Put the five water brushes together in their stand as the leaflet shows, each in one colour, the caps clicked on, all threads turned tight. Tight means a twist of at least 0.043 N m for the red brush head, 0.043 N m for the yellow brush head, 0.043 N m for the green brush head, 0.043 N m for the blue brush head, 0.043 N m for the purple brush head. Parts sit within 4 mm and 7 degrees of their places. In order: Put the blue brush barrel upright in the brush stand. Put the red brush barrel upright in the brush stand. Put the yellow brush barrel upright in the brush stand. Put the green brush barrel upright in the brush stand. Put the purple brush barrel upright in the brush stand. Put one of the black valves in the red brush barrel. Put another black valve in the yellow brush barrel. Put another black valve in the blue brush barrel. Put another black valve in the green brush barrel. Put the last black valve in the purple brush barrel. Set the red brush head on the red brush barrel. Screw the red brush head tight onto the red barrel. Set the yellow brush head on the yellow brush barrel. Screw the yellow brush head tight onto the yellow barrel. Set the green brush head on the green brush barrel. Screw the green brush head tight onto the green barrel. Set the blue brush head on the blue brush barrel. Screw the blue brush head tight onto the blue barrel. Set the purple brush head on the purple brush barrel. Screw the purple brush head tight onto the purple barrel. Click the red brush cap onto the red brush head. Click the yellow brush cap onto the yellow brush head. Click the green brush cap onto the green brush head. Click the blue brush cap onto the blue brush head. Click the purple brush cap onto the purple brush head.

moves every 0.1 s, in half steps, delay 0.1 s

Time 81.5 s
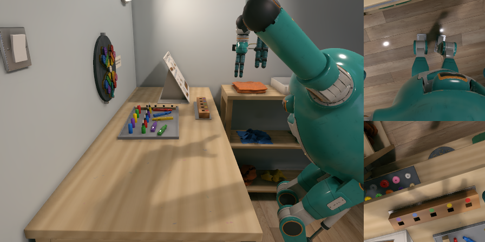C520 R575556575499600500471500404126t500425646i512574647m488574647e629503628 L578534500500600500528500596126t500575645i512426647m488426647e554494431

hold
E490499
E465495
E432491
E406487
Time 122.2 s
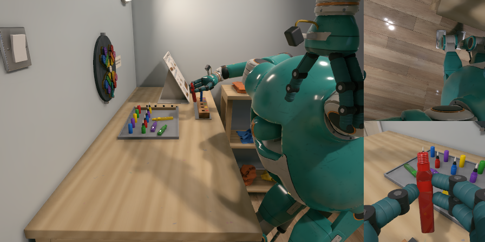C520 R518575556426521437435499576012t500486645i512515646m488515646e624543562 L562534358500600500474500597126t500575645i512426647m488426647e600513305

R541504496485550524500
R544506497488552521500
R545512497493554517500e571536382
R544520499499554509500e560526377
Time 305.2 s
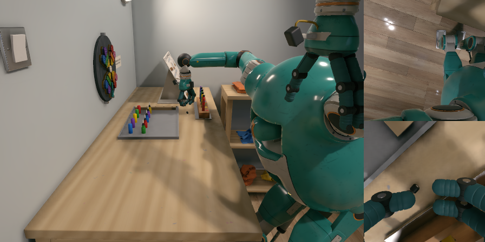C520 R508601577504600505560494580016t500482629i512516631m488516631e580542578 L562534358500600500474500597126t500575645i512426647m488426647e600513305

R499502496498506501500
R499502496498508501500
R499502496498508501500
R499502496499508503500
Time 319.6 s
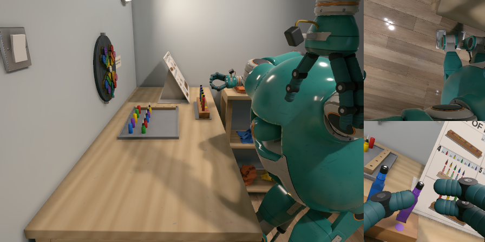C520 R542577612400504503501450587022t500480632i512519633m488519633e633539553 L562534358500600500474500597126t500575645i512426647m488426647e599513305

Rt500455512i500549511m500549511
Rt500466503i500534503m500534503
Rt500479498i500518498m500518498
Rt500489497i500509498m500508498
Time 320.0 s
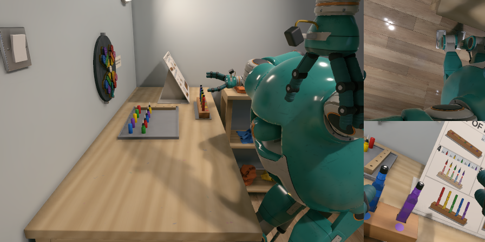C520 R542577612400504503501450587117t500433648i512567648m488567648e633539553 L562534358500600500474500597126t500575645i512426647m488426647e599513305

hold
Rt500499499i500500499m500500499
R493498492498500501500t500514500i500490500m500490500
R483496481i500489500m500489500
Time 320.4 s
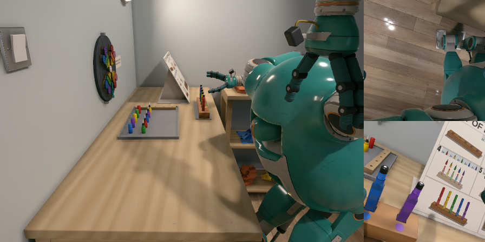C520 R542577612400504503501451587126t500427646i512571647m488571647e633539553 L562534358500600500474500597126t500575645i512426647m488426647e599513305

R472486469496500499500t500511499i500489499m500489499
R463474460494500500500t500506499i500490499m500490499
R454458453494500500500t500504500i500489500m500489500e510476486
R448444448492500501500t500504500i500488500m500488500e516482479
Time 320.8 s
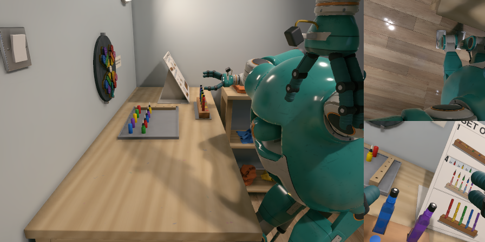C520 R535573605400504503501454589097t500442645i512556646m488556646e634536551 L562534358500600500474500597126t500575645i512426647m488426647e599513305

R443434446489500500500t500506500i500488500m500488500e513490483
R438428445491500499500t500507500i500488500m500488500e512496485
R436428446492500501500t500508500i500488500m500488500e504496494
R435430447490502501500t500509500i500488500m500488500e497494503
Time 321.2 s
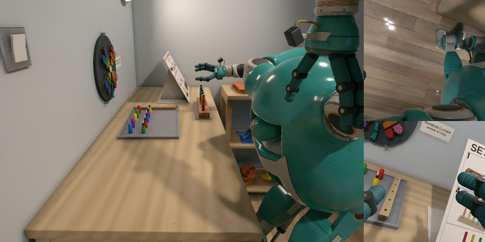C520 R522559593400505503501460592076t500449646i512542647m488541647e637534548 L562534358500600500474500597126t500575645i512426647m488426647e599513305

R428440445490504501500t500509500i500488500m500488500e488496513
R421450443492506501500t500509500i500488500m500488500
R416474443490510501500t500511500i500488500m500488500
R412504444490514501500t500512500i500495500m500495500
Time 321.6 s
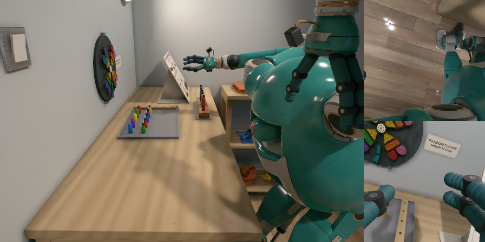C520 R506547581400505506504466594050t500460646i512527647m488527647e634533551 L562534358500600500474500597126t500575645i512426647m488426647e599514305

R418532448492514501500t500512500i500495500m500495500e443650556
R428548453492514501500t500512500i500496500
R436556457492514494500t500502499i500497499
R444556461490518484500t500504499i500494499m500494499
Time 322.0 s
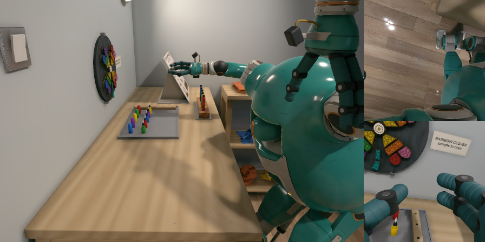C520 R489554571401505516514474595029t500475646i512521647m488521647e622561561 L562534358500600500475500597126t500575645i512426647m488426647e599513305

R451552464489520476500t500502500i500501500m500499500
R461544467487518470500t500504500i500499500m500498500
R468540469487518469500t500501500i500501500m500502500
R470538470486518467500t500501500i500499500m500500499
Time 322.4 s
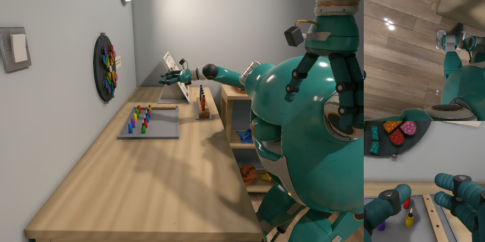C520 R479565563407524527522478595024t500477645i512519646m488518646e603574568 L562534358500600500474500597126t500575645i512426647m488426647e599513305

R473534471488516466500t500504499i500497499m500497499
R475530471488516466500t500501500i500501500m500500501
R476530468486516467500t500503499i500498500m500498500e402438522
R478526467484514467500t500500501i500502501m500502501
